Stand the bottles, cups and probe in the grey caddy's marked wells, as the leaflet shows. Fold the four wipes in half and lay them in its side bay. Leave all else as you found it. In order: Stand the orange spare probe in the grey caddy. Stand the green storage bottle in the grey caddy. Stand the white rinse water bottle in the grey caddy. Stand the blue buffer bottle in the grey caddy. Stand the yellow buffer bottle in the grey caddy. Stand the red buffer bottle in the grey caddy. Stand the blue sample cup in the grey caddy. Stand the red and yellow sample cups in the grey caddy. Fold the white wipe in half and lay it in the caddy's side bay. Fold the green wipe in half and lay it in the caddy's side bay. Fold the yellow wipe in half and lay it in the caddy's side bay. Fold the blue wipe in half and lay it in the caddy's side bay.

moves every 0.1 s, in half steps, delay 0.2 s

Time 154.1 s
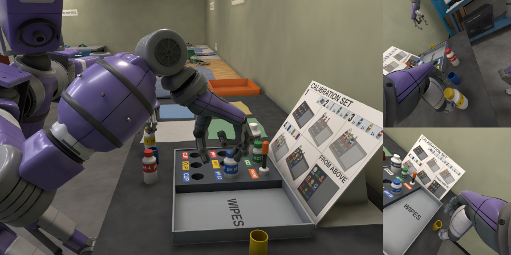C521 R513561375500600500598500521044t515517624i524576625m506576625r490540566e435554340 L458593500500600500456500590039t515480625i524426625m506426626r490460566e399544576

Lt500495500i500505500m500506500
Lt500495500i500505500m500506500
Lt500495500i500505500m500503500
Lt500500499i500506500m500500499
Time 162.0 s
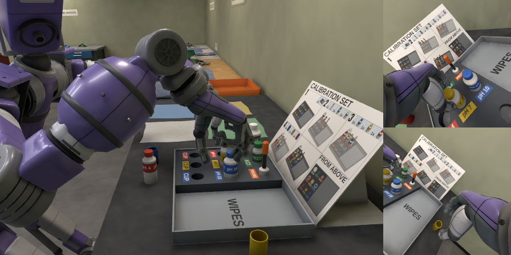C521 R513561375500600500598500521044t515517624i524576625m506576625r490540566e435554340 L526592459500600500402500522044t515483625i524424626m506423626r490459562e459544527

hold
Lr500500501
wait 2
L500492500
L500480500
L497464500e502476499
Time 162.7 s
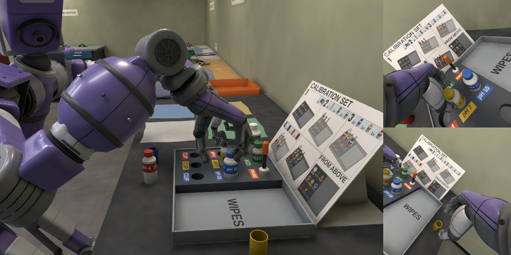C521 R513561375500600500598500521044t515517624i524576625m506576625r490540566e435554340 L526592459500600500402500522045t515483625i524424626m506423625r490460566e459544527

L494454499e502470499
L480456497500502500500e498476507
L461466494500504500500e493482515
L438482491500506500500e491490522
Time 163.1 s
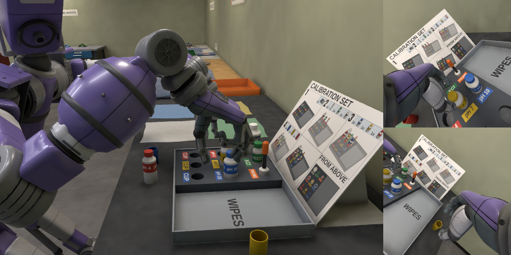C521 R513561375500600500598500521044t515517624i524576625m506576625r490540566e435554340 L525585459500600500402500522045t515483625i524424626m506423625r490460566e459541527

L418492486500508500500e487492529
L398500483501508502500e487498529
L387500481501508502500e487496527
L381502481501510502500e490494520
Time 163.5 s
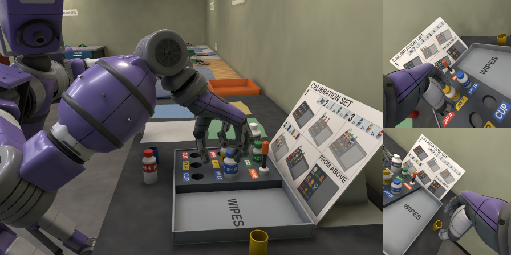C521 R513561375500600500598500521044t515517624i524576625m506576625r490540566e435554340 L512581457500600501404500526045t515483625i524424626m506423625r490460566e457538532

L383502482498510501500e492496513
L384502481498510501500e496496505
L391500484500510503500e499490496
L404500484501508502500
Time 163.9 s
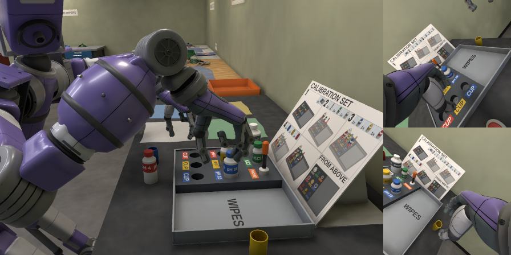C521 R513561375500600500598500521044t515517624i524576625m506576625r490540566e435554340 L488582453501600500405501532045t515483625i524424626m506423625r490460566e455537536

L421502487501506502500
L443512490501506502500
L460518492
L475528496
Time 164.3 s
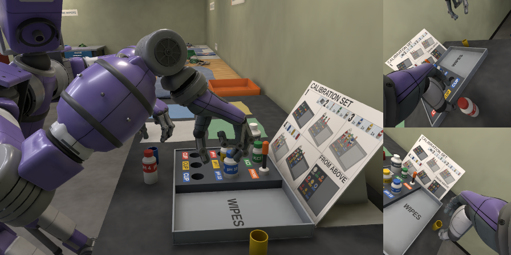C521 R513561375500600500598500521044t515517624i524576625m506576625r490540566e434554340 L469582450501600500407501537045t515483625i524424626m506423625r490460566e456536535

L487534499
L497536500
L500536500
L500530500
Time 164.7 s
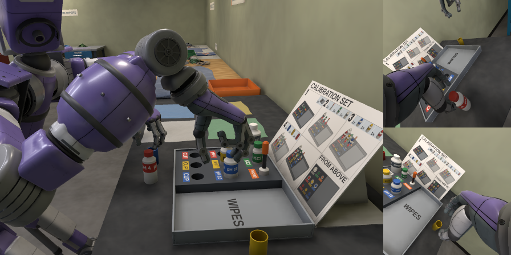C521 R513561375500600500598500521044t515517624i524576625m506576625r490540566e434554340 L465587449500600501408500538045t515483625i524424626m506423625r490460566e457539533

L500522500
L500512500
hold
L500502500
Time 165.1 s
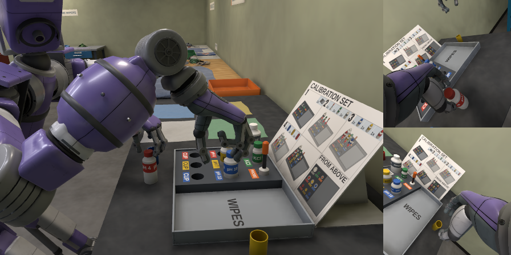C521 R513561375500600500598500521044t515517624i524576625m506576625r490540566e434554340 L465593449500600501408500538045t515483625i524424626m506423625r490460566e457543533

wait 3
Lt500494500i500505500m500505500
hold
Lt500494500i500505500
Lt500494500i500506500m500505500
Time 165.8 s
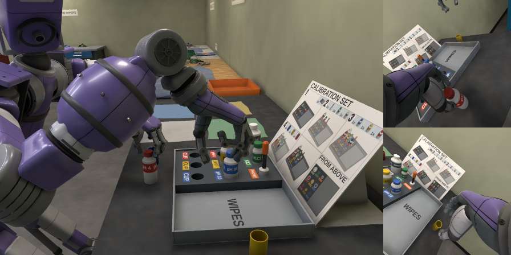C521 R513561375500600500598500521044t515517624i524576625m506576625r490540566e434554340 L465593449500600501408500538043t515482625i524425626m506424625r490460566e457544533

Lt500495500i500506500
Lt500495500i500506500m500505500
Lt500494499i500506499m501505500
Lt500494499i500501499m501505500
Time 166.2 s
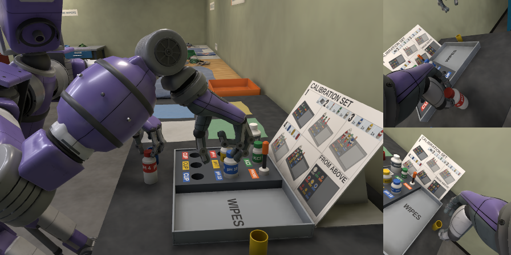C521 R513561375500600500598500521044t515517624i524576625m506576625r490540566e434554340 L465593449500600501408500538028t515474625i524432626m506430625r490460566e457544533

Lt500500499m500505500
Lt500496499i499503500m500501500
Lt501489497i499507499m499504498r500500498
Lt501484495i499508498m500505497r500500497
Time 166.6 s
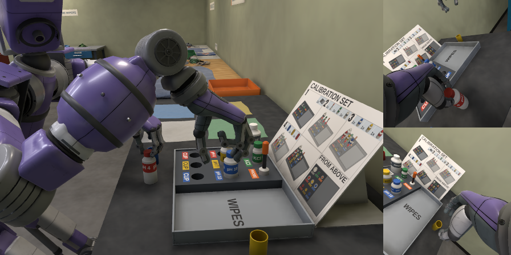C521 R513561375500600500598500521044t515517624i524576625m506576625r490540566e434554340 L465593449500600501408500538023t515473625i524434625m506435626r490460566e457544533

Lt501485496
Li499508498r500500497
Lm500506498r500500497
hold
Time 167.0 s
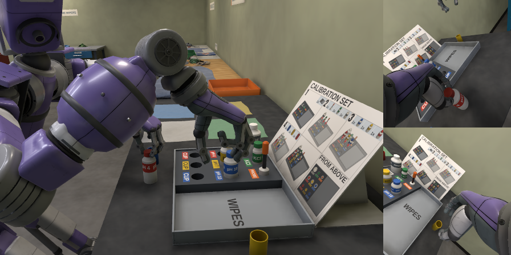C521 R513561375500600500598500521044t515517624i524576625m506576625r490540566e434554340 L465593449500600501408500538020t515471624i524435625m506435625r490460564e457544533

Lr500500497
L500496500
L500488500e501484502
L500472500r500499497
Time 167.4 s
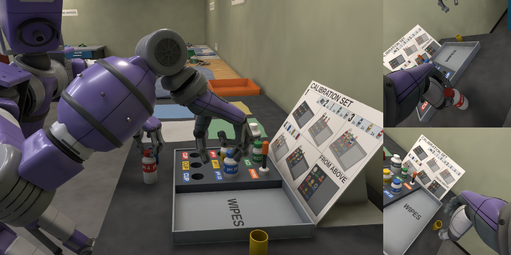C521 R513561375500600500598500521044t515517624i524576625m506576625r490540566e434554340 L465593449500600501408500538020t515471624i524435626m507435625r490460560e457544533

L500456500
L503444500
L511442504t503484495i498509497m499507497r500499499
L526448511t503482495i498510497m499508497r500498499
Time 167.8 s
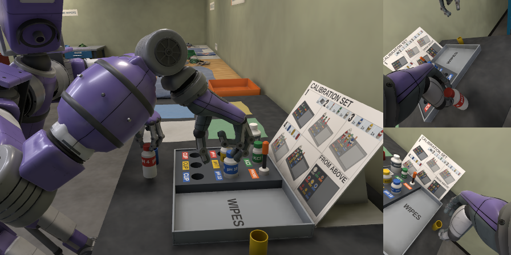C521 R513561375500600500598500521044t515517624i524576625m506576625r490540566e435554340 L465587449500600500408500539020t515471624i524435626m507435625r490459557e457540533

L541462519t503480494i498511497
L560476528498498501500e481492534
L579490536498496501500m500508497e479500535
L590498541500496500500t503481494i498512496e481506534
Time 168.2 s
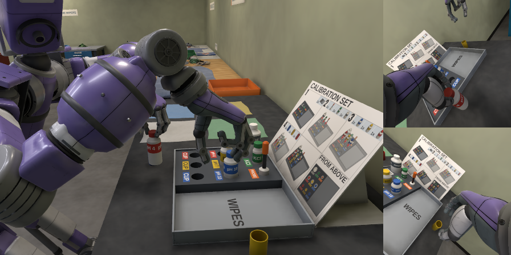C521 R513561375500600500598500521044t515517624i524576625m506576625r490540566e435554340 L471578452500600501408500538020t515470624i524435626m506436625r490457556e455535536

L594500543500496500500e483510530
L595500544499496498500e487510519
L595500544499496498500e493510510
L596500543499496498500e496510508
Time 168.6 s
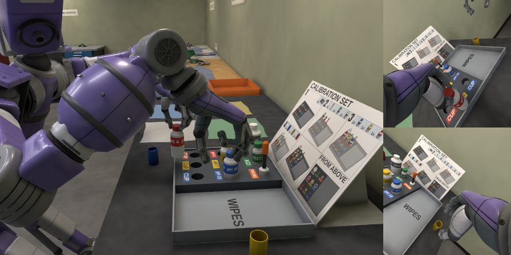C521 R513561375500600500598500521044t515517624i524576625m506576625r490540566e435554340 L489577460499600500407499536020t515470624i524435626m506436625r490457556e451535543

L596498543499496498500e500502500
L591500542500496500500
L586500539500496497500
L574504533500496497500
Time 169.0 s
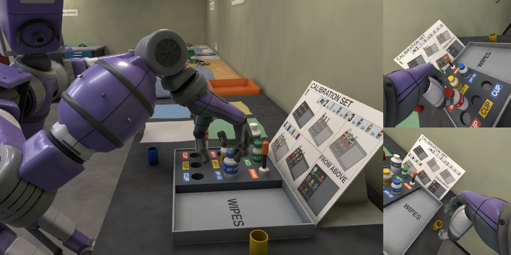C521 R513561375500600500598500521044t515517624i524576625m506576625r490540566e435554340 L506577468499600500406499534020t515470624i524435625m506436625r490457556e450537544

L559504526500496497500
L540510518
L524522509
L514528505
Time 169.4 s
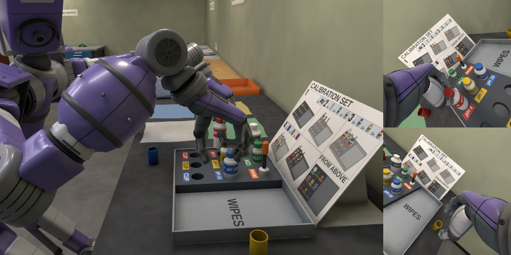C521 R513561375500600500598500521044t515517624i524576625m506576625r490540566e435554340 L523578476500600500405500531020t515470624i524435625m506436625r490457556e452538542

L507522502500500500500
L501514502
L498508501
hold
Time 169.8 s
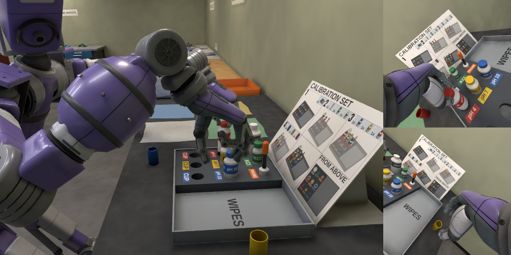C521 R513561375500600500598500521044t515517624i524576625m506576625r490540566e435554340 L526582477500600500405500531020t515470624i524435625m506436625r490457556e452541541

hold
L500500500
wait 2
L500504500499500498500
L498508501497500500500t502481494
L498510501
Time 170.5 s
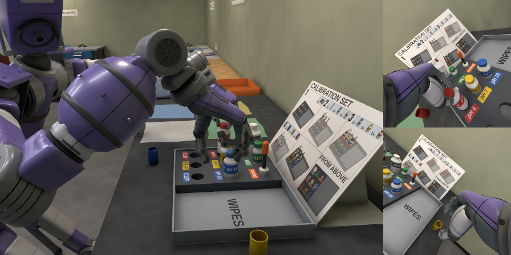C521 R513561375500600500598500521044t515517624i524576625m506576625r490540566e435554340 L525583477500600500405500531020t515470624i524435625m506436625r490457556e452541541

L500508500
L500508500
L500510500
L500512500
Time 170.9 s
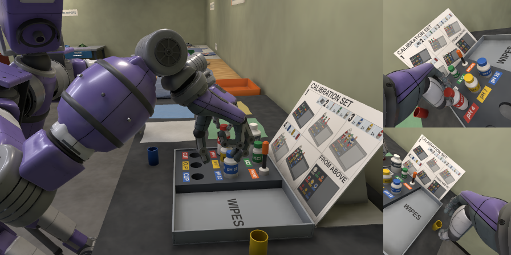C521 R513561375500600500598500521044t515517624i524576625m506576625r490540566e435554340 L525585478500600499405500531020t515470624i524435625m506436625r490457556e452543542

L499514498
L499516498
L499518498
L500516500
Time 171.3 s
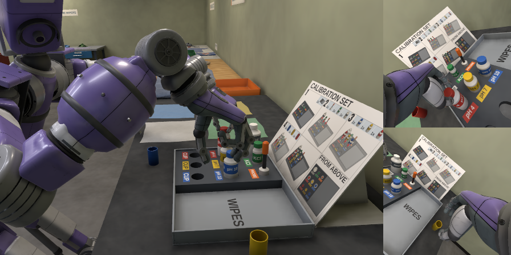C521 R513561375500600500598500521044t515517624i524576625m506576625r490540566e435554340 L525588478500600499405500531020t515470624i524435625m506436625r490457556e452544542

L500516500e500500500
L500512500
L501506502
hold
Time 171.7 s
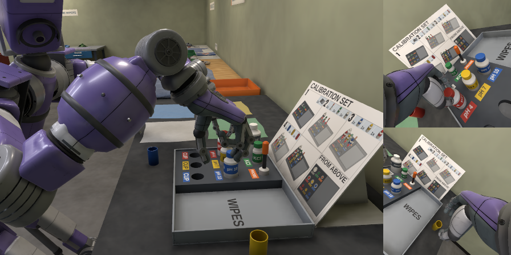C521 R513561375500600500598500521044t515517624i524576625m506576625r490540566e435554340 L525591477500600499405500531020t515470624i524435625m506436625r490457556e452545542

L500502500
hold
hold
hold
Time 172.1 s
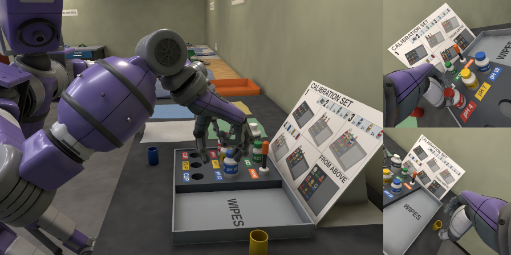C521 R513561375500600500598500521044t515517624i524576625m506576625r490540566e435554340 L525592477500600499405501531020t515470624i524435625m506436625r490457556e452545542

L500502500t501491498i499506499m500504499
Lt500499500i500501500m500501500
Lt500501500i500499500m500499500
Lt500501500i500498500m500498500
Lt500501500i500498500m500497500
Lt500502500i500497500m500497500
